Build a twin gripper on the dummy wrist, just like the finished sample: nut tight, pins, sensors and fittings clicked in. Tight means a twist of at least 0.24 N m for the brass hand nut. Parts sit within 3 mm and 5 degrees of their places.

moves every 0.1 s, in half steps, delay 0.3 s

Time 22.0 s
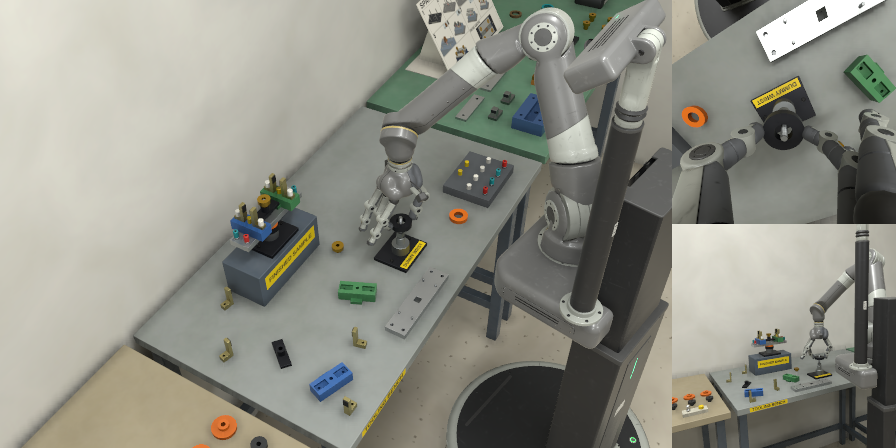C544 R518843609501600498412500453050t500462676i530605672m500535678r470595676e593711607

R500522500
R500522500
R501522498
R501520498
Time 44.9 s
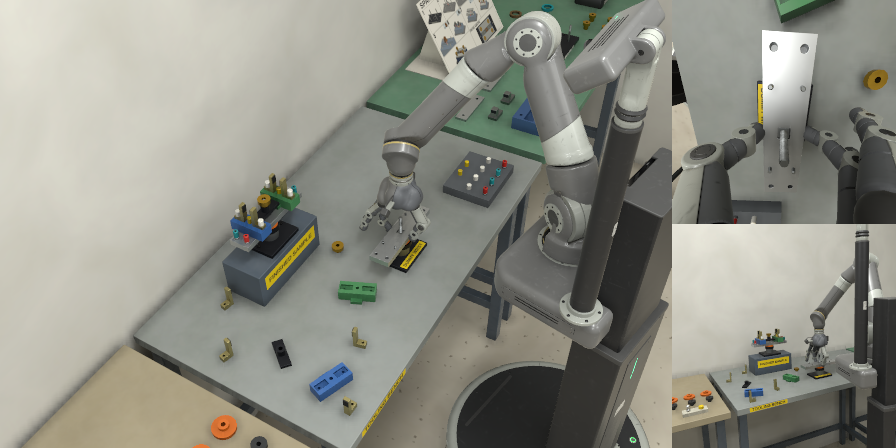C544 R518851609499600500415499553049t500463675i530594677m500535678r470599675e588711604

Rt500499500m500501500
Rt500498500m500502500
Rt500497500m500503500
Rt500496500m500503500
Rt500494500i500515492m500505500r500513492
Rt500496500i500522487r500519488
Ri500523486r500519487
R503494499i500516489r500512491
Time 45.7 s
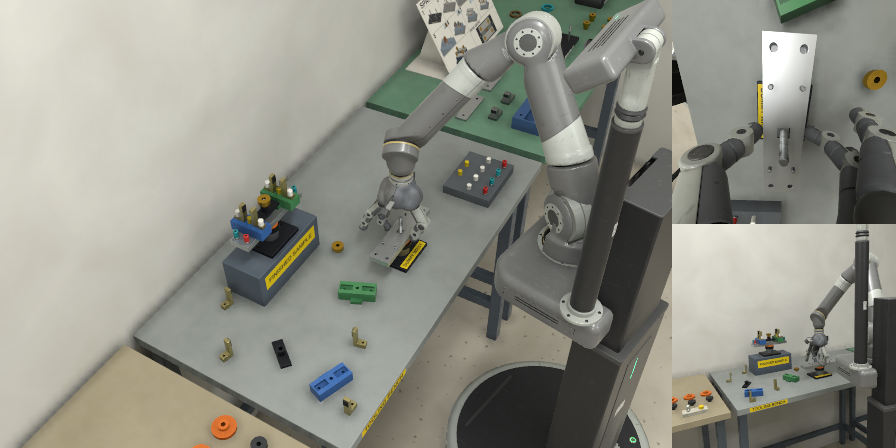C544 R518851609499600500415499553057t500459676i530594677m500539678r470599675e588711604

R503480499i500510492
R500462500t500507500i500506495m500492500r500507493
R500442500t500512500m500488500e530480476
R508432506500498500500t500512500m500488500
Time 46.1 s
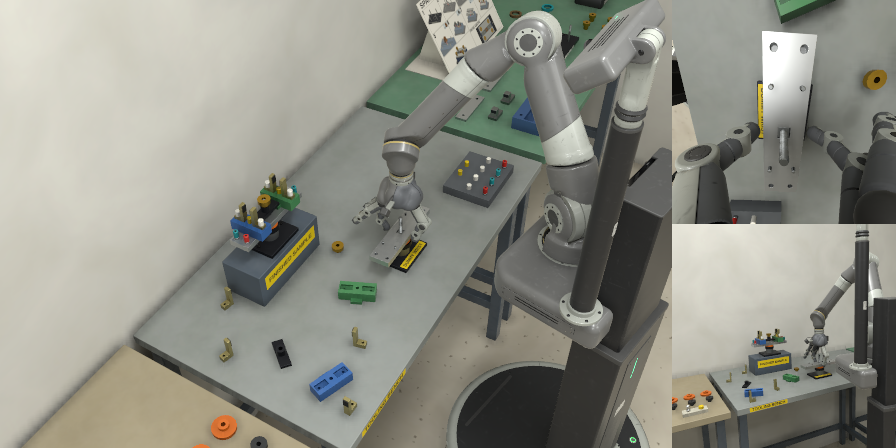C544 R518850609499600500415499553064t500455676i530619662m500542678r470617663e588710603

R529432524501494498500t500512500m500488500
R554442541499490497500t500512500m500489500e548472445
R576458560498484499500t500505499i500499501m500492498r500505496e546474440
R593476572498480499500t500502500i500500499m500498500r500506495
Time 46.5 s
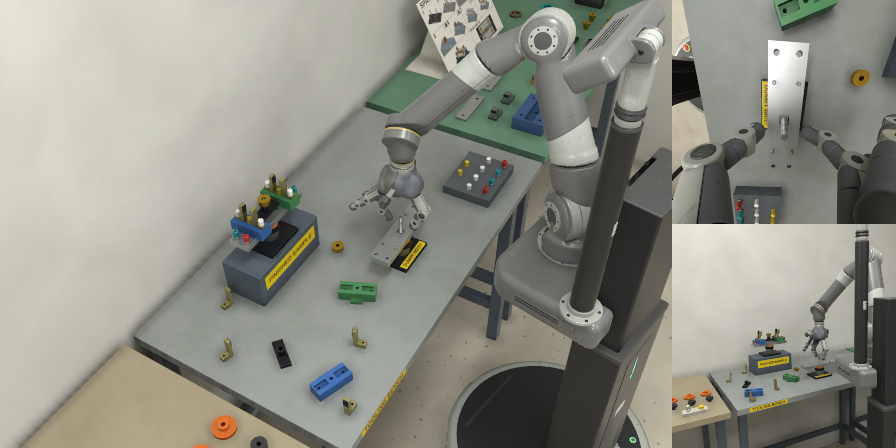C544 R520837610498600501414498551043t500465676i530625657m500531678r470619662e598704594

R599496577499478497500t500502499i500499500m500496499
R598512576499478497500t500512496i500497502m500483494r500500499
R596520575501476498500t500501500i500503497m500499500r500501499
R595526573501476498500t500508498i500503497m500489496r500498501
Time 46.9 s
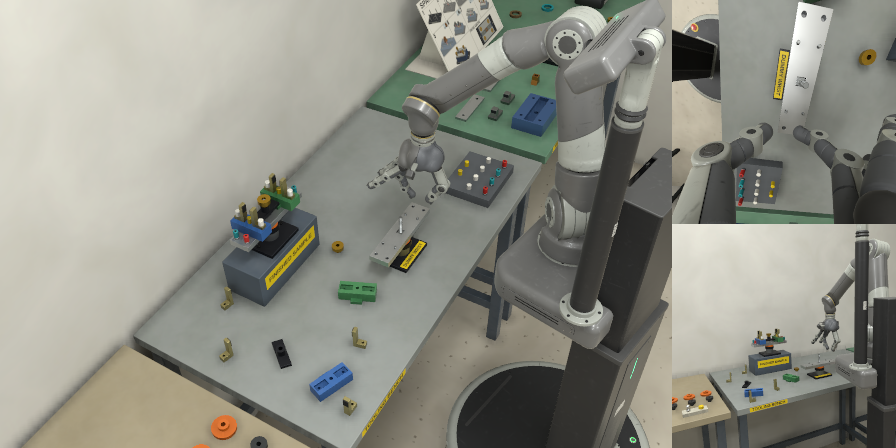C544 R538829623498600500408498540027t500473675i530623658m500523678r470623659e607699583

R595534573501476498500t500497502i500507494m500508503r500502498
R591542571501476498500t500501500i500505496m500498500r500499501
R586548567501478498500t500497502i500504497m500508503r500502498e539522559
R576550560502484496500i500503497e539526559
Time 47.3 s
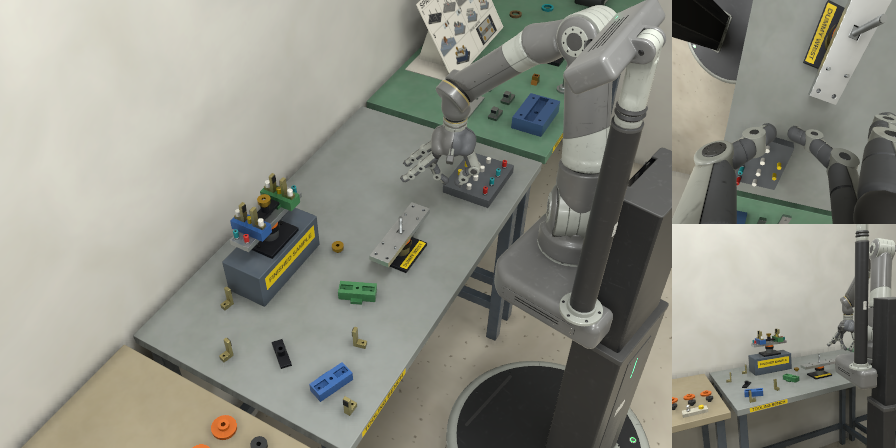C544 R559834640499600500403499522011t500479674i530619662m500513675r470623659e613700588

R560548548503488497500e529526552
R541542531503492499500i500503497e520520539
R523530517503496499500i500504496
R510518507
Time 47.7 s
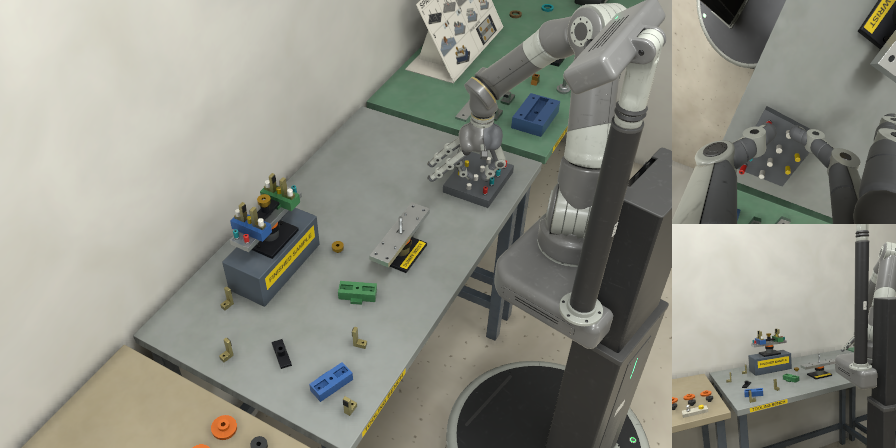C544 R577845654500600499400500507020t500477676i530622659m500520677r470624657e622706601

R501508503
Ri500503497
hold
hold
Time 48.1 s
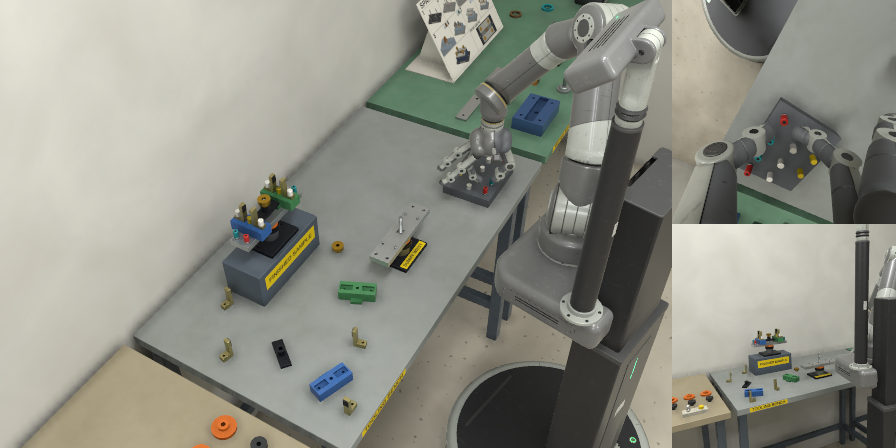C544 R582850657500600500400500504022t500476676i530622660m500521678r470624657e623708605

hold
hold
Ri500503497
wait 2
R500508500i500503497
R500516500
R498526499i500503497
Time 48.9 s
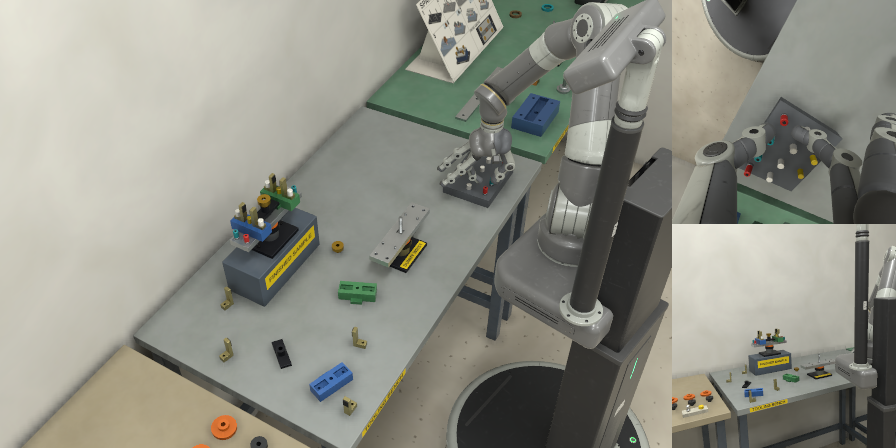C544 R582851657500600500400500505022t500476676i530620661m500521678r470624657e623708605

R498532499t500504500i500506495m500497500
R501528498500498500500t500505500m500496500
R500518500t500505500
R501508498500500500500t500505500m500496500
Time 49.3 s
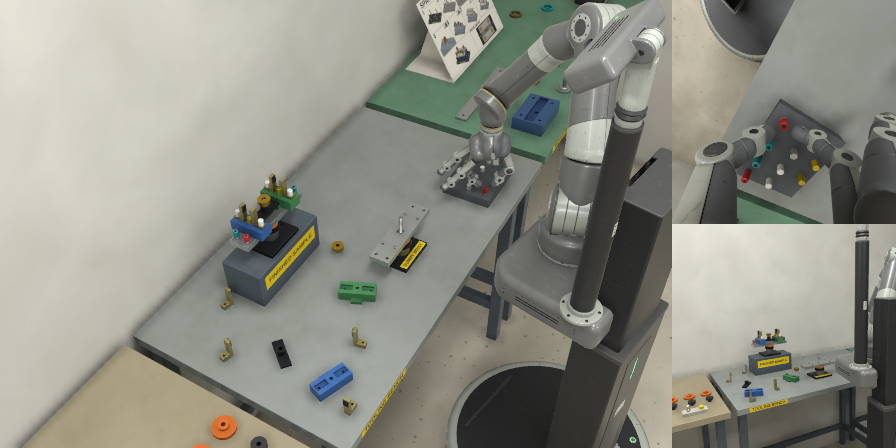C544 R582856657500600500400500505021t500477676i530619662m500520678r470624657e623711610

Rt500505500m500496500
Rt500505500m500496500
Rt500502499m500497499r500500501
Rt500506497i500497502m500490496r500497503
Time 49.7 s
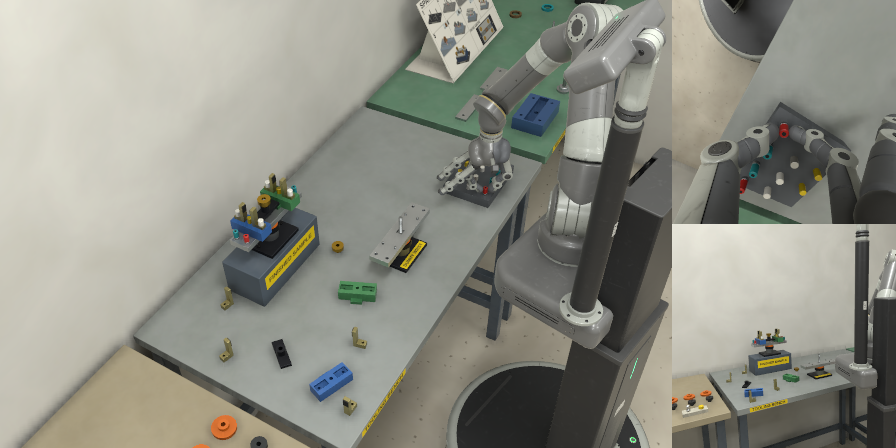C544 R582859657500600500400500504012t500482676i530624658m500517678r470624657e622712611

Rt500509495i500493506m500484492r500493506
Rt500510495i500491508m500483492r500493506
Rt500511496i500492506m500483493r500492506
R500498500i500494504m500483493r500492506
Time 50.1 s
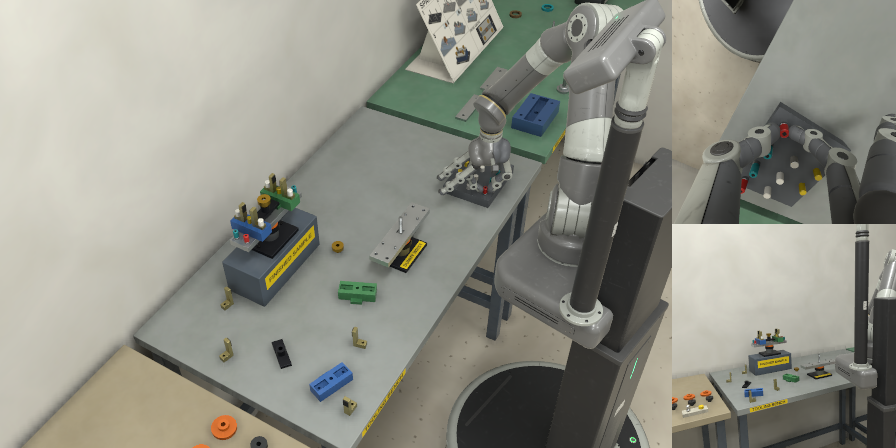C544 R582859657500600500400500504009t500484675i530619662m500515677r470622659e622712611

R500488500t500511496i500494504m500482493r500492506
R498476499i500494504r500492505
R485462494500496500500i500493504r500492505
R469454486500492500500r500492505
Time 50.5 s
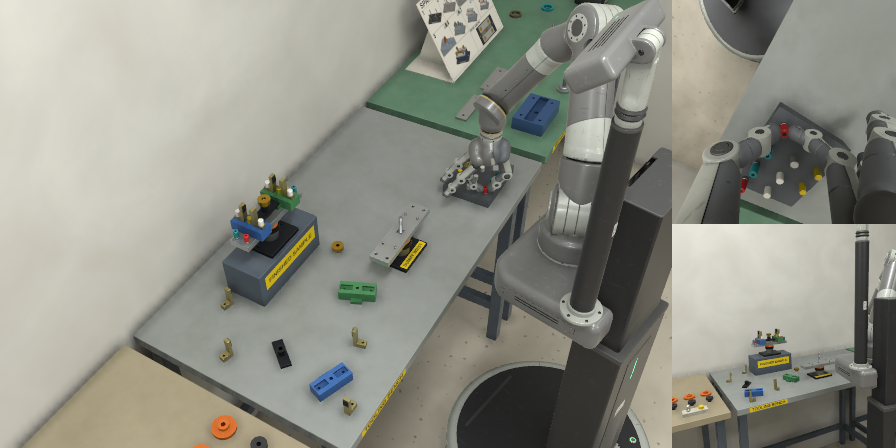C544 R582857657500600500400500504008t500484675i530610669m500515677r470612667e622711610

R444450473499486502500i500496502r500492505
R422448463498478504500i500496502r500492504
R409452458499472502500
R406460456499470502500i500496502
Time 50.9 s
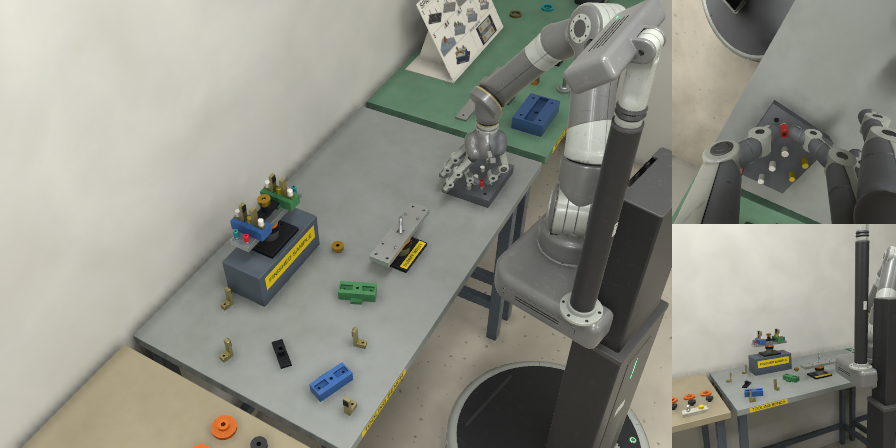C544 R575848654499600500400499498008t500484675i530603673m500515677r470603673e620707603

R402468454498468504500i500496502m500482492r500497501e482500501
R402474454498468504500
R404484455498470504500
R406496456498474504500
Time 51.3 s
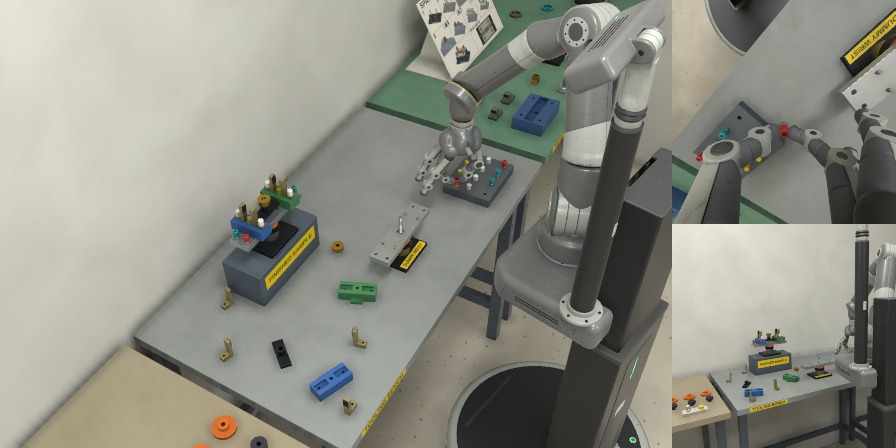C544 R556839645498600500402498478008t500484675i530599675m500515677r470597675e616704599

R422508463497480503500
R441518474498486504500
R465522485
R484518493499496502500
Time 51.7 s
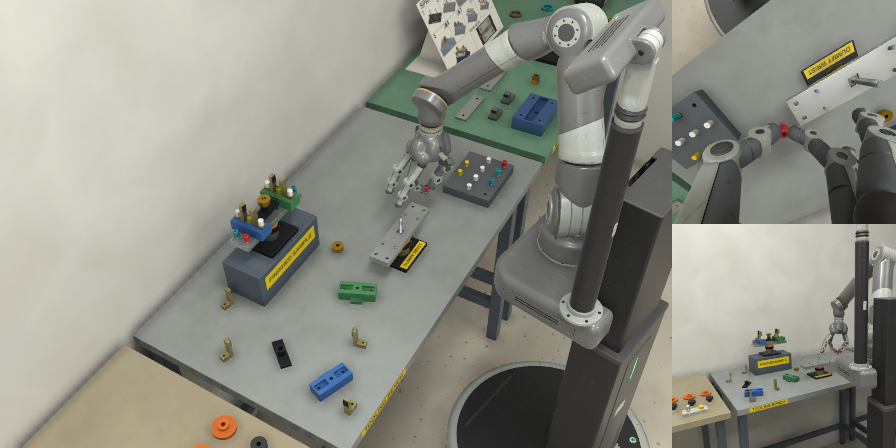C544 R534837635497600498410496456008t500484675i530597676m500515677r470595676e608708605

R495510496
hold
hold
R500500500
